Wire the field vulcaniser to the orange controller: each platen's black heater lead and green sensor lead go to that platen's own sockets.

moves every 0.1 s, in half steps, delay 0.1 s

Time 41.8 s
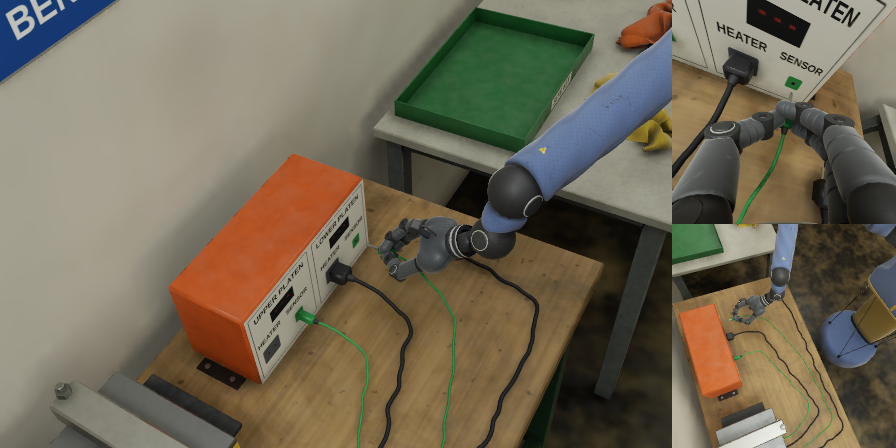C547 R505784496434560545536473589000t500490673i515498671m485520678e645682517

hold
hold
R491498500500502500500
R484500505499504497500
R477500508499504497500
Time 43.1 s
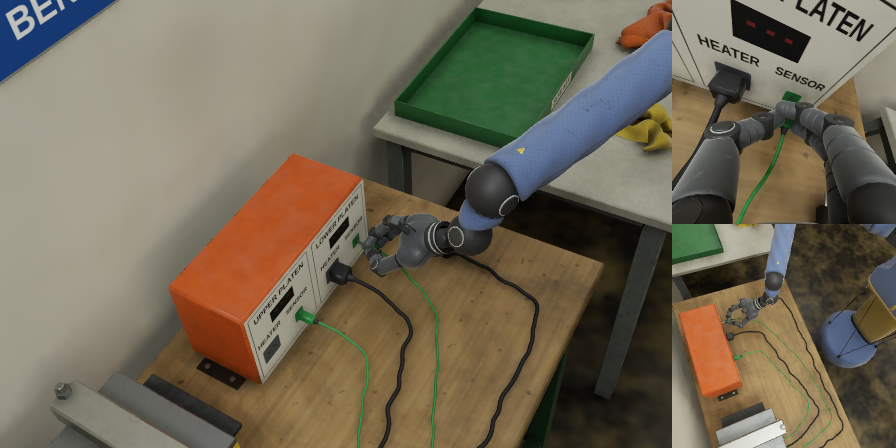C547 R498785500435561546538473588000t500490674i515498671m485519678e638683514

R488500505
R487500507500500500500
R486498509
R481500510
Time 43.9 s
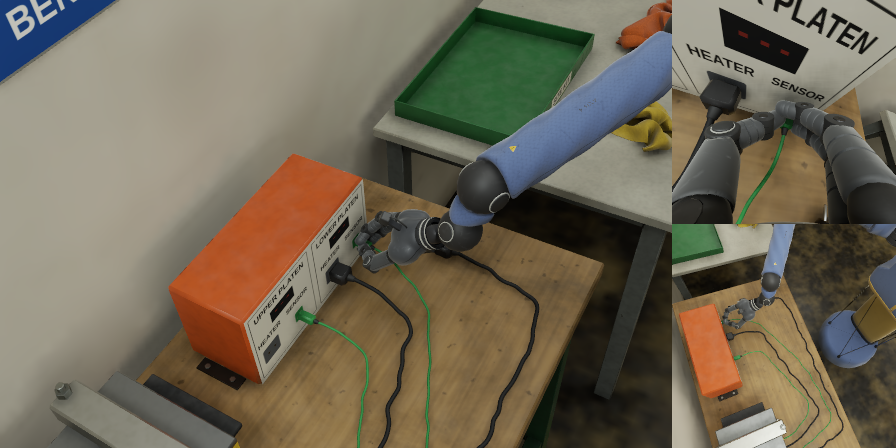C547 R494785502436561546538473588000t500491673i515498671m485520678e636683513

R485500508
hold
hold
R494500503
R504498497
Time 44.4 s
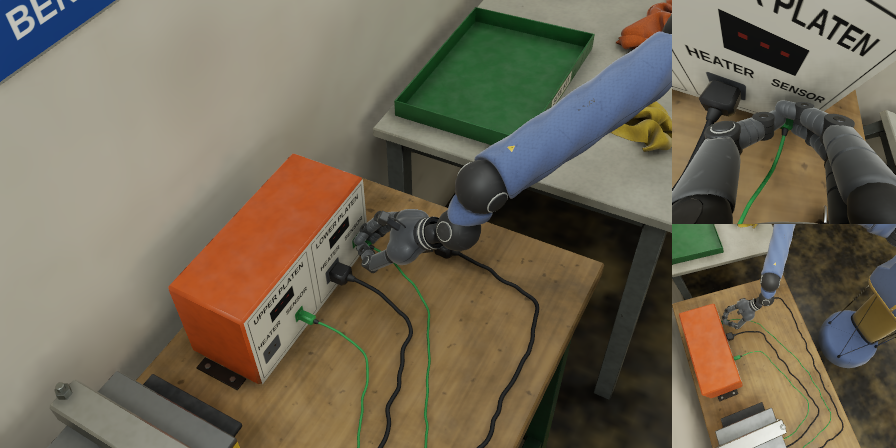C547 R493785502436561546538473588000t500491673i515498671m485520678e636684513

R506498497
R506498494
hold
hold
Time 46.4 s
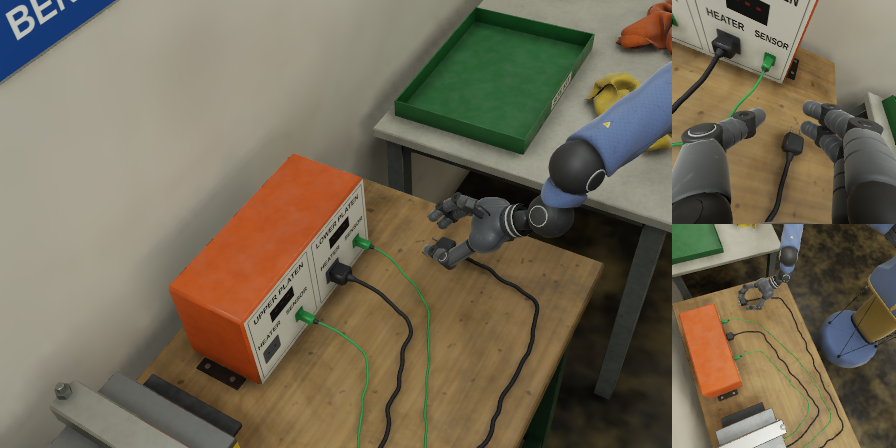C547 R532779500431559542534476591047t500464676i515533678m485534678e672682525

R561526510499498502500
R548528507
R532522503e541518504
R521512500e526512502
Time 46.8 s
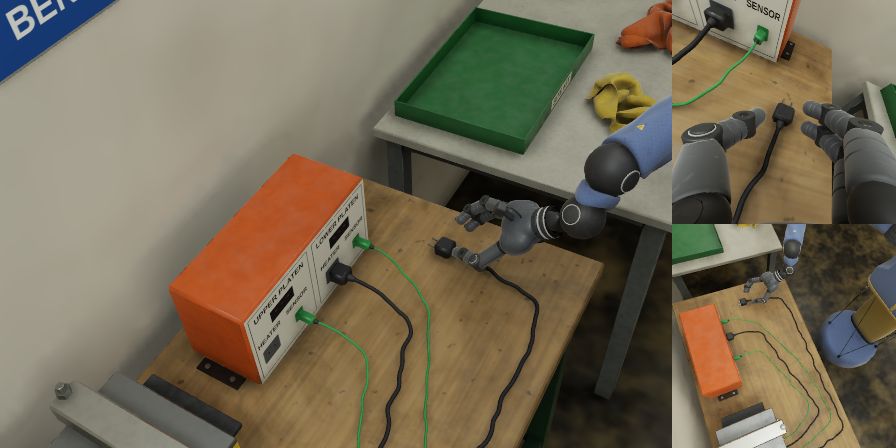C547 R544785502430559540533476591047t500464676i515534678m485535678e689689528

R510502498e515506501
Re512504499
hold
R501498498
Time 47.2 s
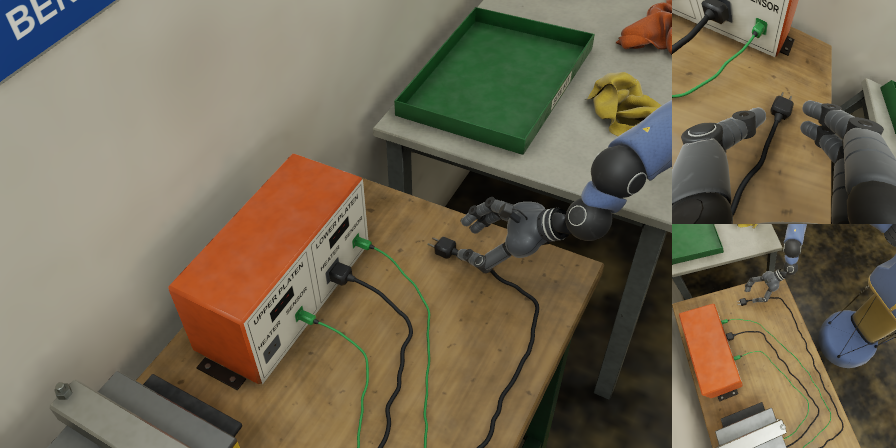C547 R546786502430559540533477591047t500464676i515534678m485535678e693690528

R499498497
R493502501500502500500
R483506502502504501500
R472514506502508501500
R467520507500510500500
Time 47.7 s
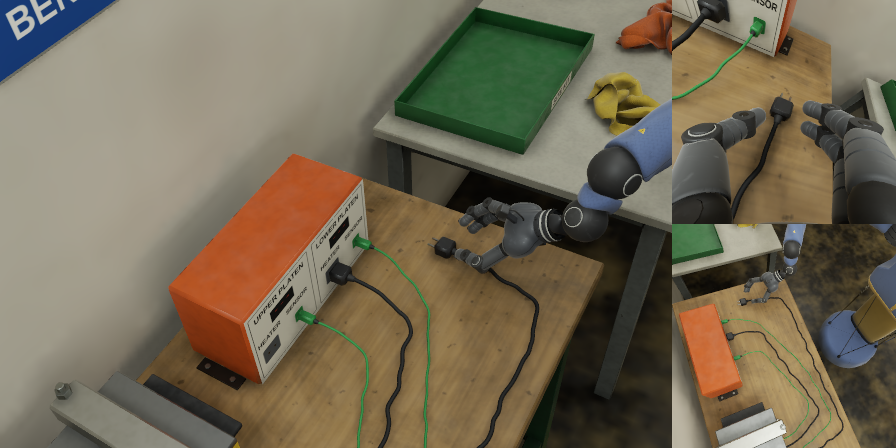C547 R544787503430559542534476591047t500464676i515534678m485535678e690690528

R470522509500510500500e449500493
R478520507500506500500t500504500i500497500m500495499
R486518504t500512500i500489500m500487499
R495514502i500489500m500488500
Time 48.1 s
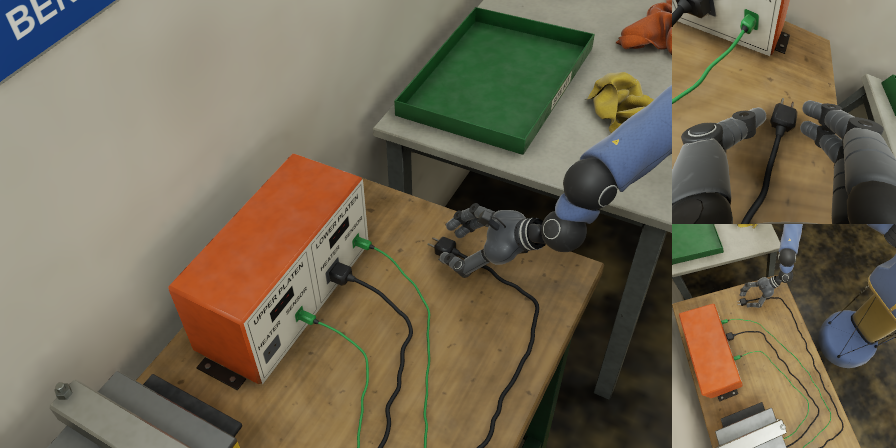C547 R537793506433559546540476589044t500466676i515532678m485532678e678691527

R497506501t500503500i500498500m500498500
Rt500509496i500495498m500492497
Rt500524489i500484493m500480492
Rt500537481i500472488m500469487
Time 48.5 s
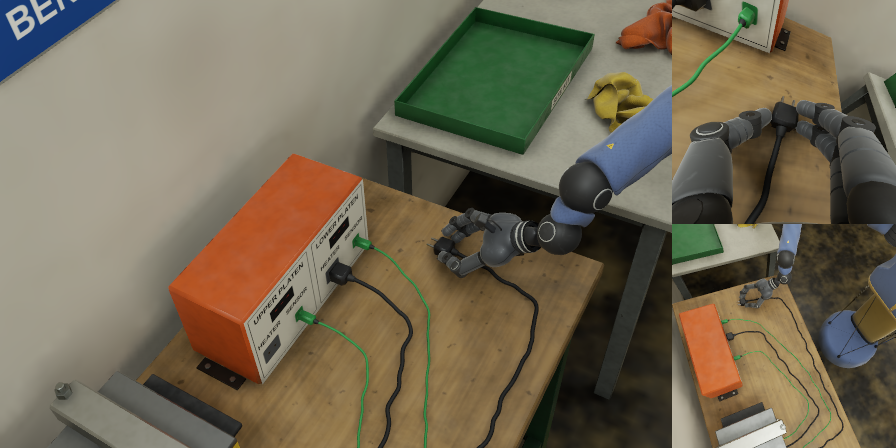C547 R537795506433559546540476589029t500474676i515524677m485528678e677691527

Rm500467486
R502496496t500532484i500485494m500461484
Rt500528486i500495499m500455482
Rt500527487i500498501
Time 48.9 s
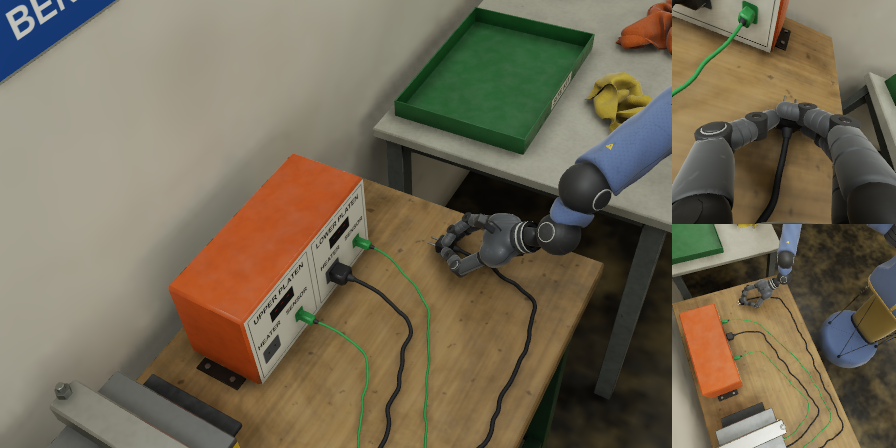C547 R537795506433559546540476589011t500483672i515499666m485534679e677691527

hold
R502494496
Rt500526487
Rt500524489i500501501m500455482
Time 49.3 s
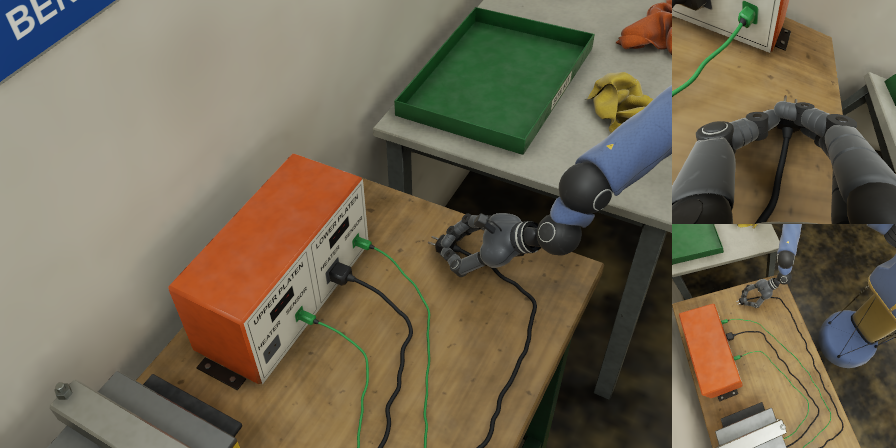C547 R537795506433559546540476589010t500483673i515497668m485534679e678691527

Rt500522490i500502502m500457483
Rt500521491i500503502
R498488499t500526486i500499499m500454480
R496474500t500528485i500498498m500453479
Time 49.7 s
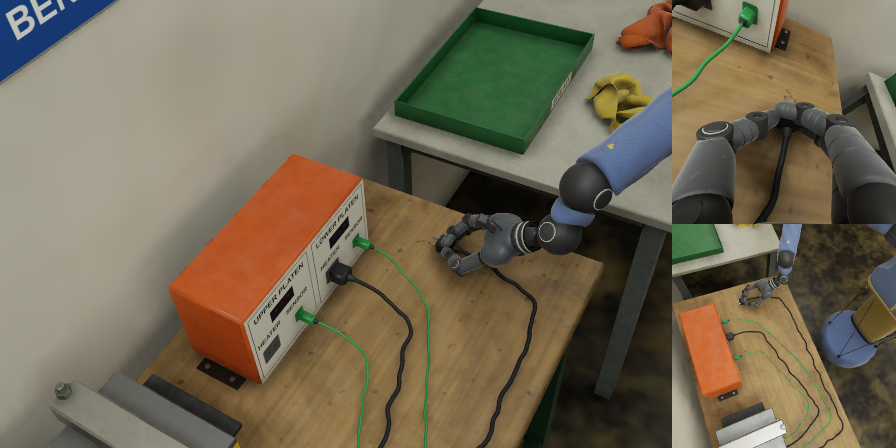C547 R537795506433559546540476589011t500482674i515498669m485533679e678691527

R490454497t500530485i500495498m500451479
R482434491t500529485i500497499m500452479
R467436469501502498500e452466488
R451456440503502499500e409466479
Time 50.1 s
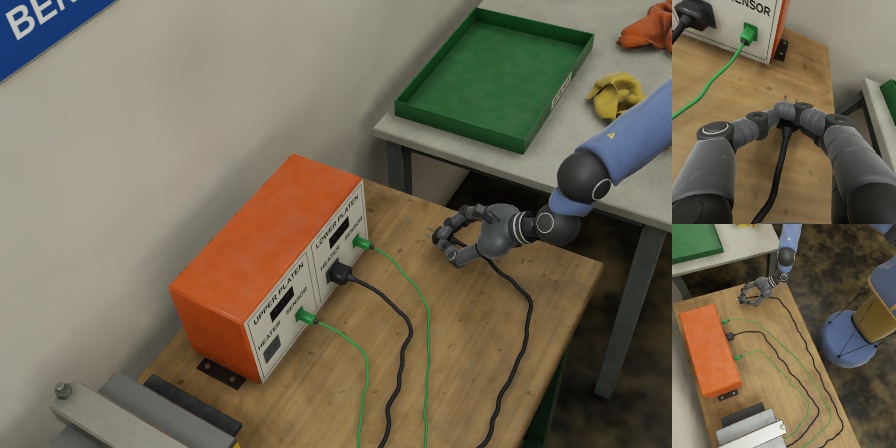C547 R534785506433559546540477589009t500483674i515496667m485534679e674686526

R439478418504502497500e381474468
R437490410e371482461
R438494408503502499500e371488454
R441494407503502499500t500528486e370492447
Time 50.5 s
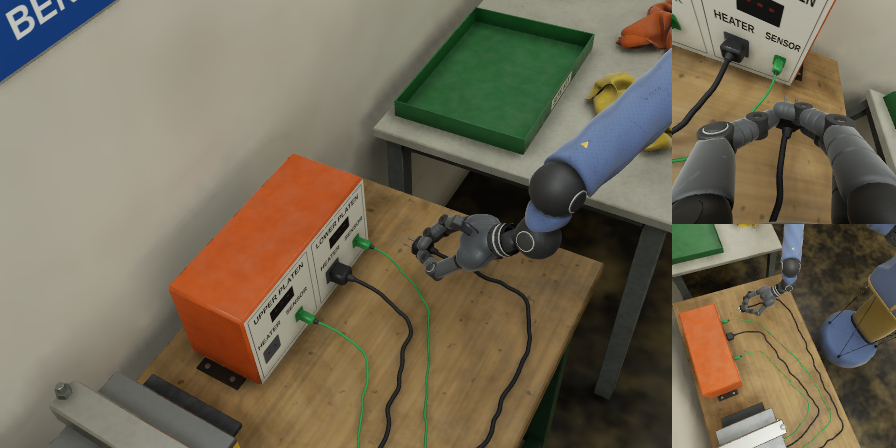C547 R521781489434559547540475588009t500483674i515496667m485534679e647681518

R442494408504502497500e374492440
R441494407e378498435
R441494407503502499500e385498430
R441494407503502499500e387496422
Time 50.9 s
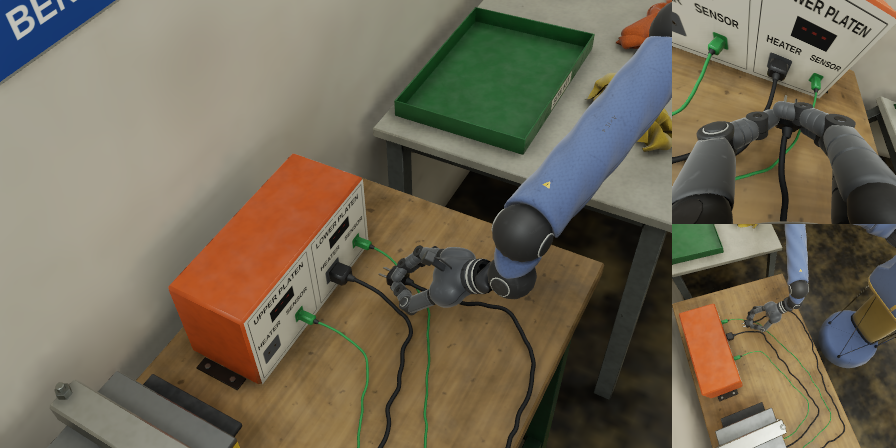C547 R507780470435558549541473587009t500483674i515496667m485534679e620679503

R441494407503502499500
R441494410503502499500
R441494410503502499500t500527487m500451478
R441494410503502499500
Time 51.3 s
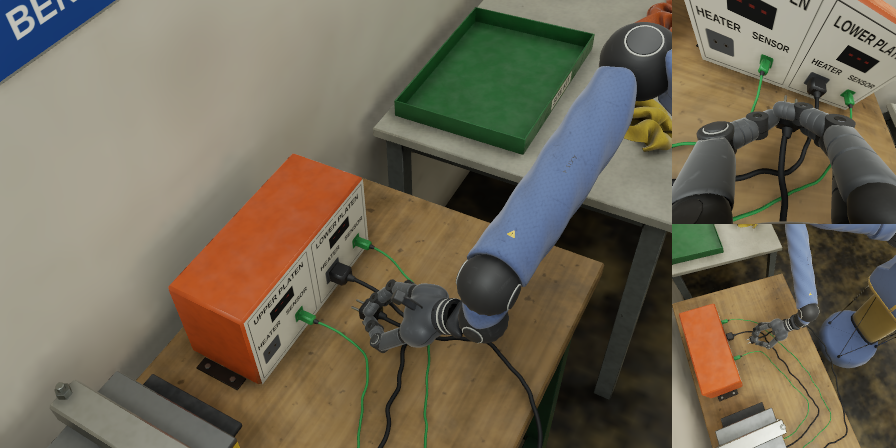C547 R495780453436558550541471586009t500483674i515496667m485534679e604678490

R440494412503502499500e421500410
R441496414503502499500e424472396
R438500429503502499500e435466400
R431504454e454488425
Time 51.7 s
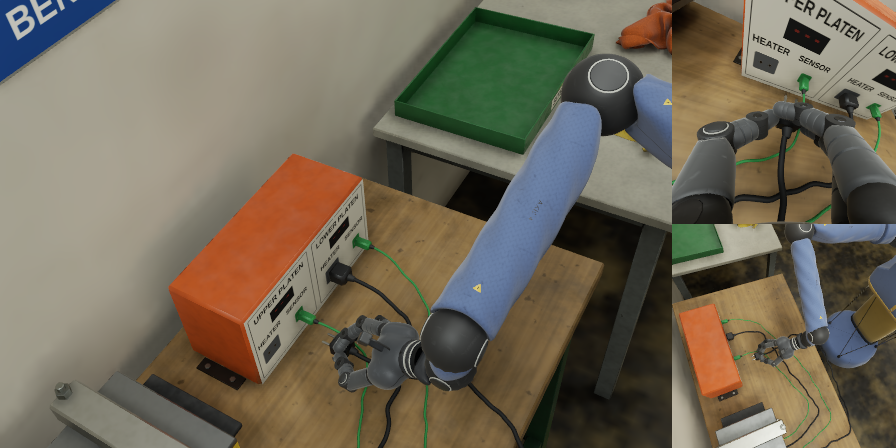C547 R482780434437558552542469585010t500483674i515496667m485534679e586676469

R432512482501500498500e471514457
R442516507e484524483
R457516518
R471510516
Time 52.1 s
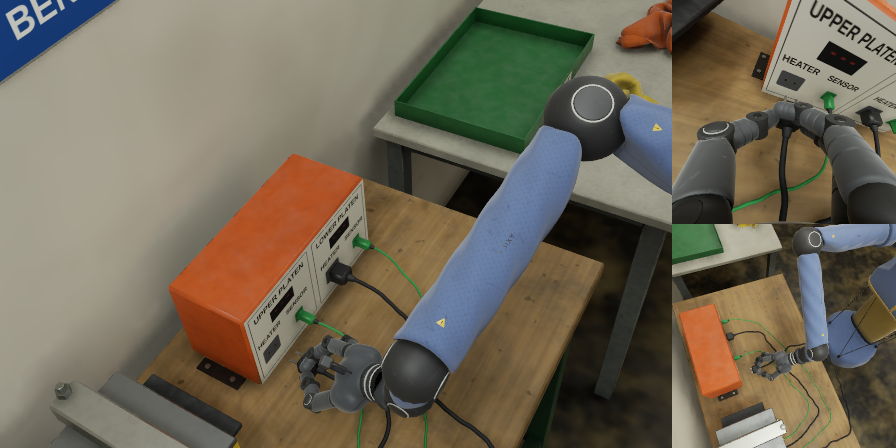C547 R467783429438558554543468584010t500483674i515496667m485534679e578676457

R484502509
hold
Rt500527487m500450477
R501498498
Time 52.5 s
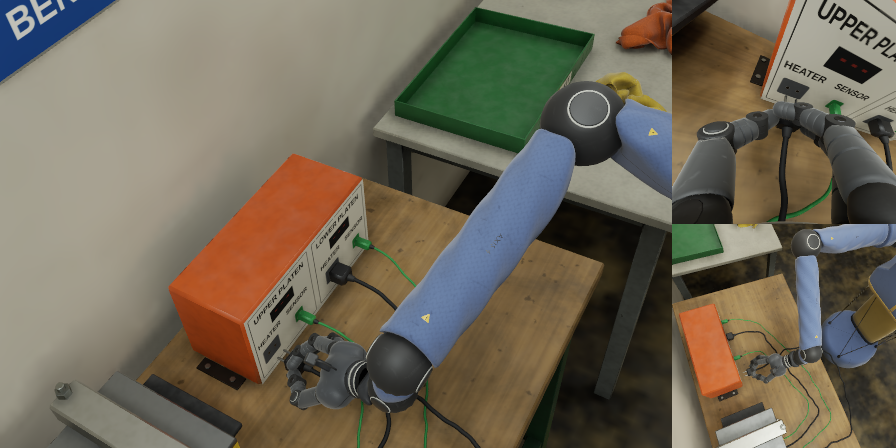C547 R463784432438558553543468585010t500483674i515496667m485534679e577677457

hold
R499498502
R492496507
R485496510
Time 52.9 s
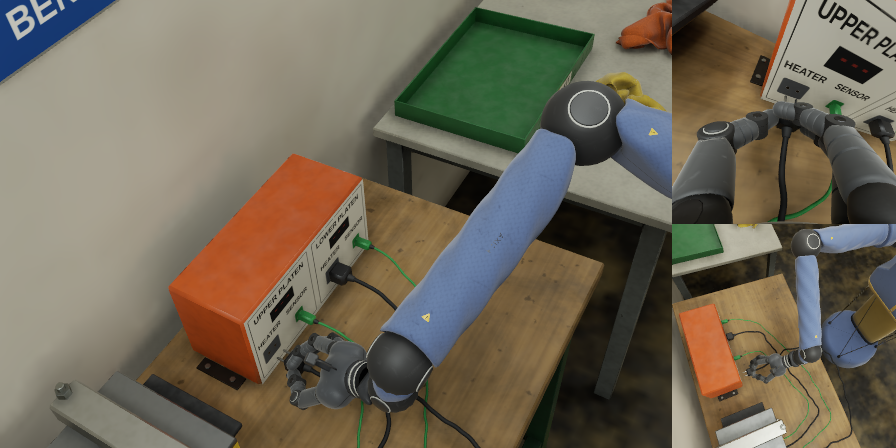C547 R462784432438558553542468585010t500482674i515496667m485533679e578678457

R483496511
R481498510500498500500
R484498509
R487498507499500502500
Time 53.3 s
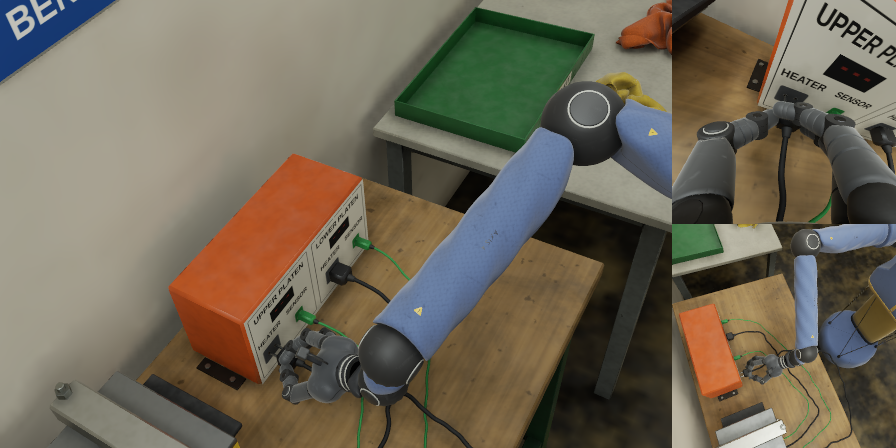C547 R458785435437558552542468585010t500482674i515496667m485533679e578678458

R487496507t500526488m500450476
R484498509
R483500511
R484500509
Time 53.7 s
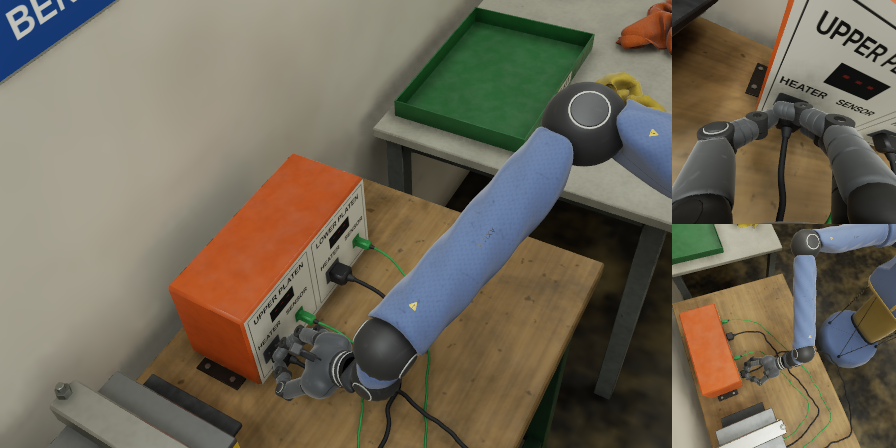C547 R456784437437558552542469585010t500482674i515496667m485533679e578679458

R480500512t500534480m500457484
R479502514
R482502513
Rt500531483
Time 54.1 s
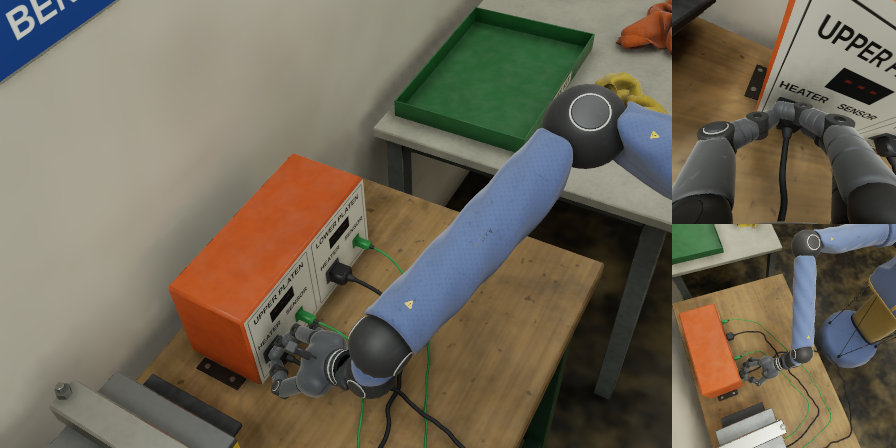C547 R454785437438558552542469585009t500484673i515496667m485535679e577679457

hold
hold
R497498505
R504498500
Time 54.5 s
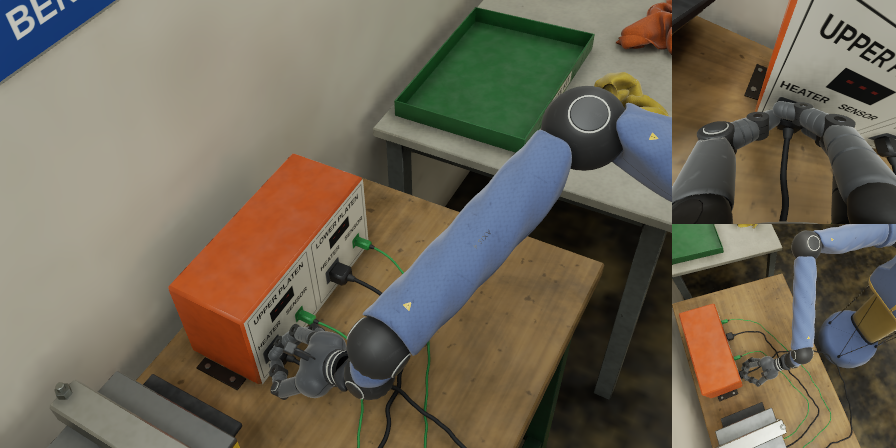C547 R454785437438558553543468585009t500484673i515496667m485535679e577679457

R505498498
R505498498
R505498498
R505498498
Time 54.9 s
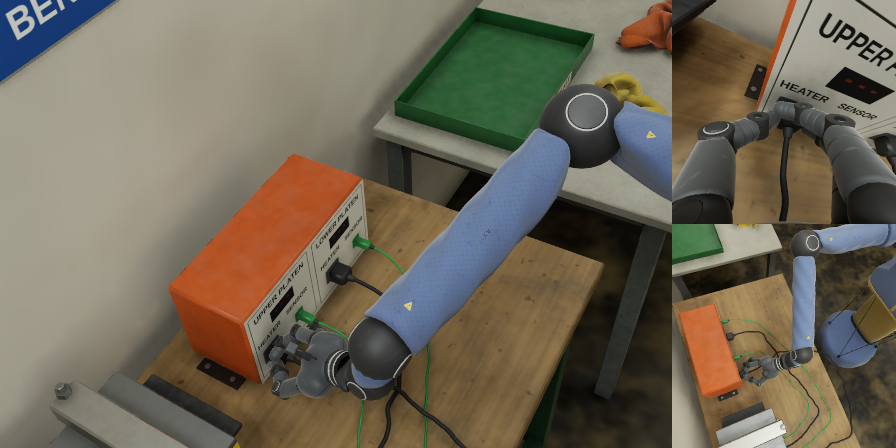C547 R454785437437558553542468585009t500484673i515496667m485535679e577679457

R505498498
hold
Rt500524487m500465489
R508496502t500509497i500499500m500487498
R509494505t500499500i500501500m500501500
R511494506t500498500i500502500m500502500
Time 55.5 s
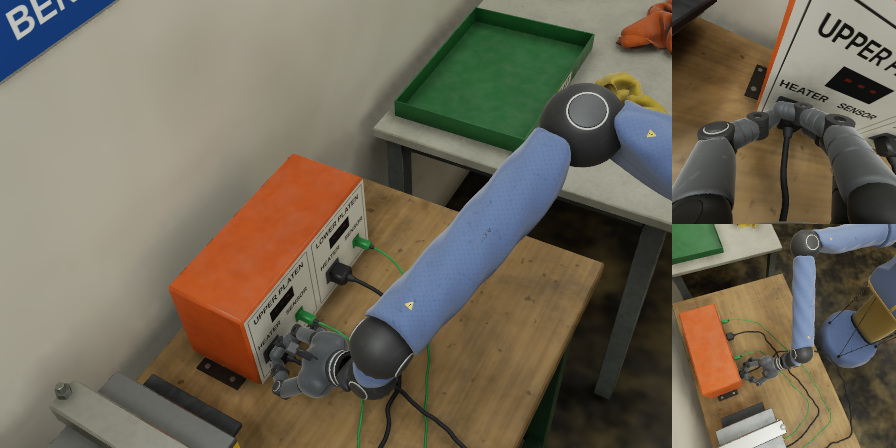C547 R455784437437557552542469585010t500482674i515496667m485535680e578678458

R513494505t500498499i500504500m500504499
R515494501t500499499i500505501m500505500
R520494497t500490500i500527507m500509499
R527486487501500498500t500488500i500530509m500504499
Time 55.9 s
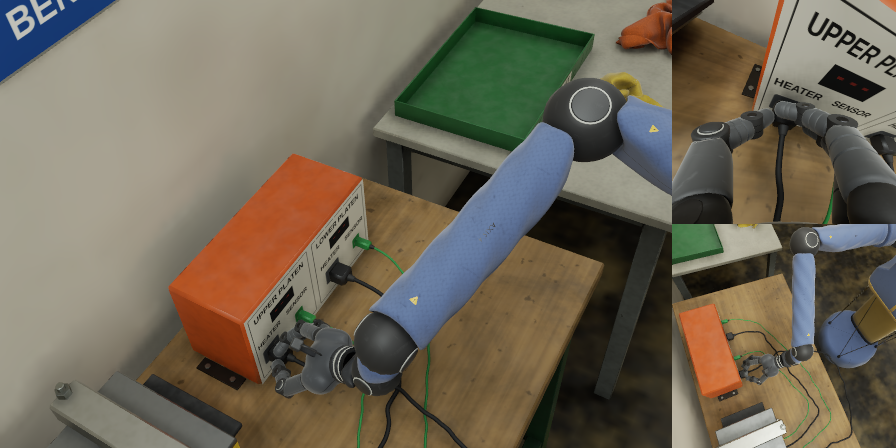C547 R457783438437557552542469585023t500474676i515500668m485539679e579677460

R536476479t500492501i500524508m500497499
R547462466497502501500t500489501i500521504m500503499
R561452458492504502500t500485501i500523502m500512500
R566442453486506506500t500479500i500528501m500521499e519460515
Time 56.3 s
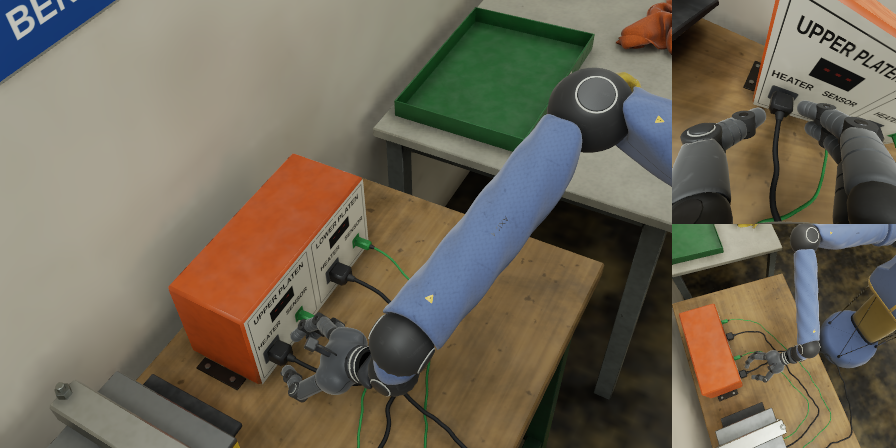C547 R464779435437558552542470585049t500463676i515528677m485541678e581674461

R567436452477508508500t500475500i500529501m500526500e524430506
R562436451476508507500t500473500i500529500m500527500e526424502
R555440457476508507500t500475500i500528499m500523500e527422496
R547450464478508507500t500472499i500525500m500518500e524438497
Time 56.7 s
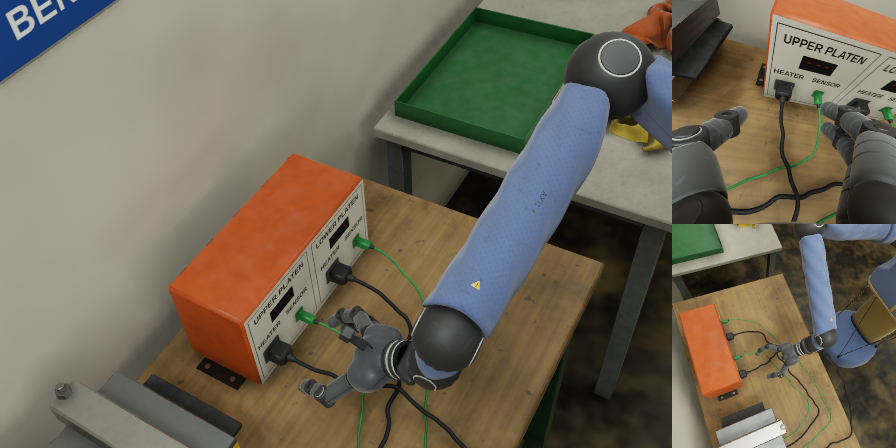C547 R479765423435561545548487587116t500431677i515567679m485573679e588656463

R538460471484506505500t500481499i500515500m500514499
R527472478487504502500i500511500
R516480486493504501500t500497500
hold
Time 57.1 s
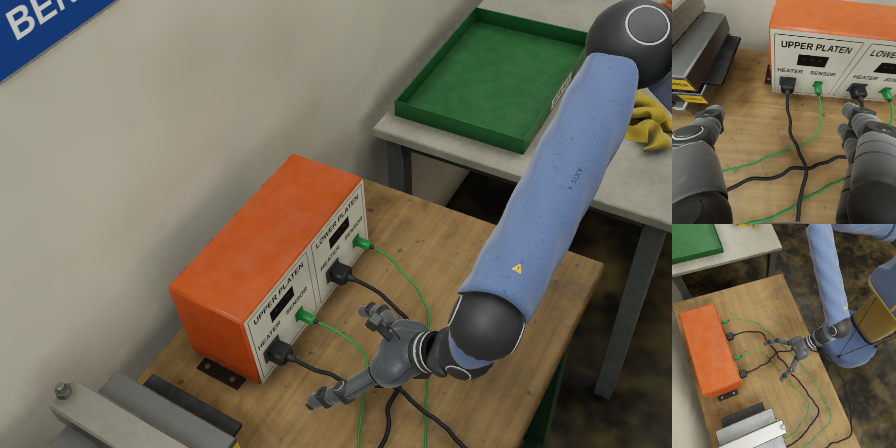C547 R486758419434564541552499585152t500409676i515588678m485589678e591650464

hold
R502498496500500500500
R502496496
hold
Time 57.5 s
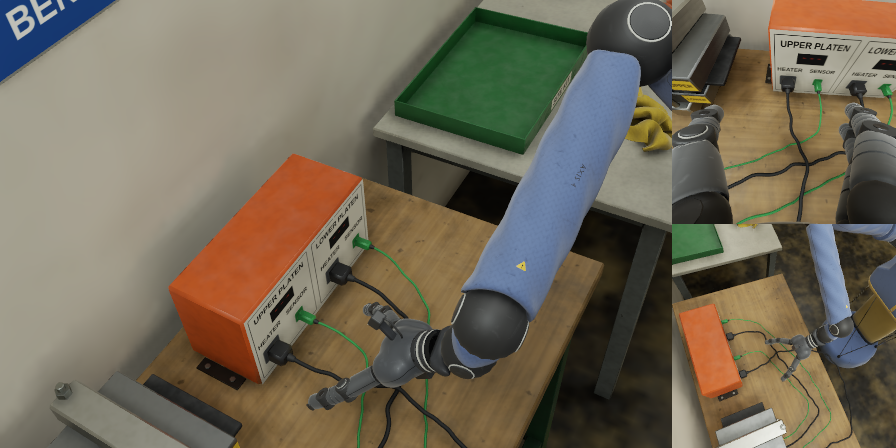C547 R487757418435564541553500585152t500408676i515591678m485590678e591649464

hold
hold
hold
hold
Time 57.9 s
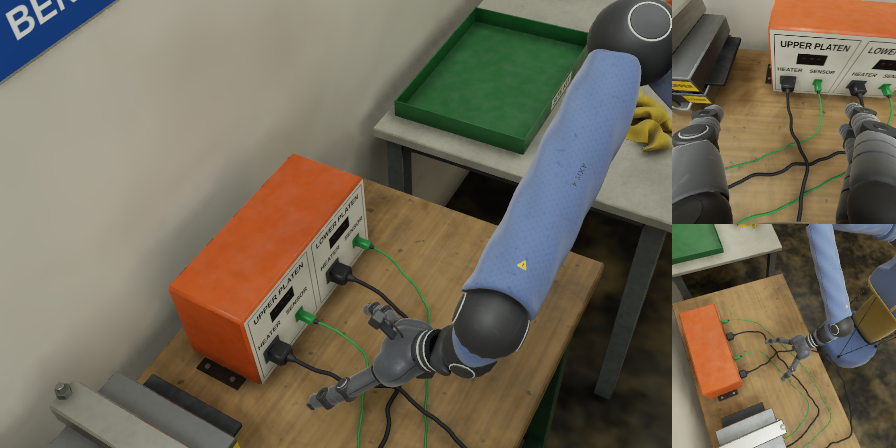C547 R487757418435564541553500585152t500408676i515591678m485590678e591649464

hold
hold
hold
hold
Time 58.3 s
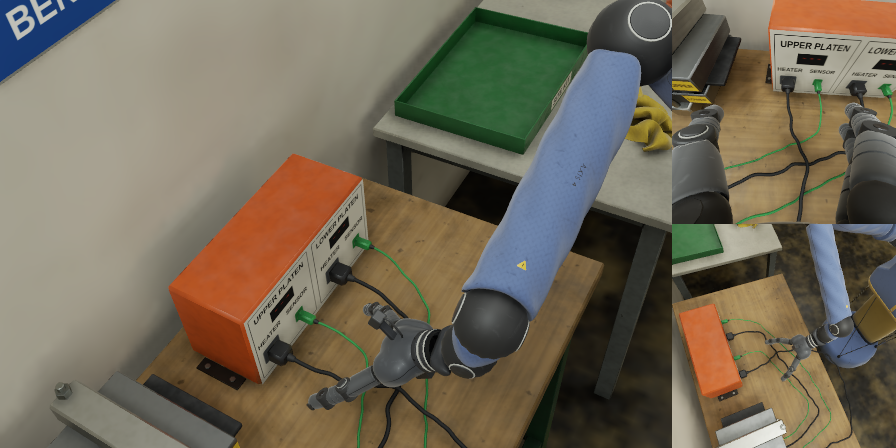C547 R487757418435564541553500585152t500408676i515591678m485590678e591649464

done
